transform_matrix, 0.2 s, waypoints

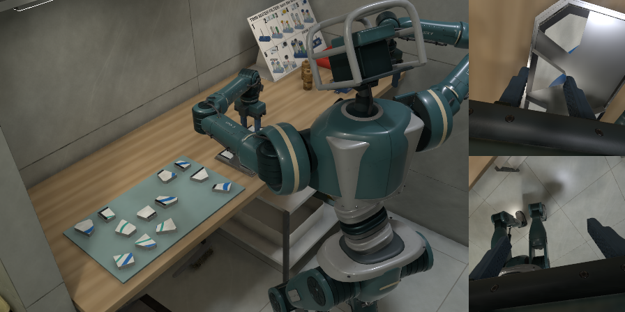R 293 -253 265, 0 0 -100, 0 -100 0, 110. L 555 86 52, -1 1 -100, -89 -45 0, 51. Base. Camera -832 646 1033, 76 -27 -59, -37 -93 -6
right matrix: 1.000 -0.001 0.000 0.293 -0.001 -1.000 0.000 -0.253 0.000 0.000 -1.000 0.265; gripper: 0.110
left matrix: 0.449 -0.894 -0.007 0.555 -0.894 -0.449 0.006 0.086 -0.008 0.004 -1.000 0.052; gripper: 0.051
base: 0.000 0.000 0.000

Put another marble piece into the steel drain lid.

left matrix: 0.445 -0.896 -0.002 0.560 -0.896 -0.445 0.001 0.070 -0.002 0.001 -1.000 0.045; gripper: 0.045
